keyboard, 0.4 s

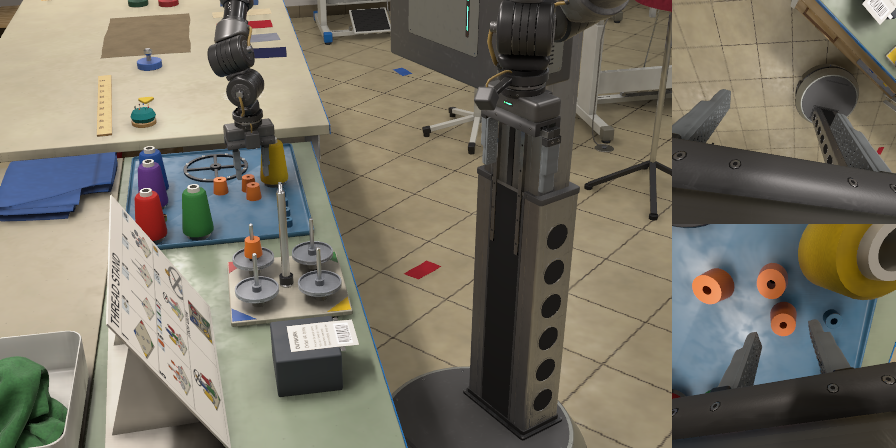R -227 911 1992, 0 100 0, 96 0 29, 53. L 244 572 1234, 0 100 0, -53 0 85, 110. Base. Camera 984, -2 47 88, 100 3 0

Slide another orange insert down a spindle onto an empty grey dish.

R> a1 f34
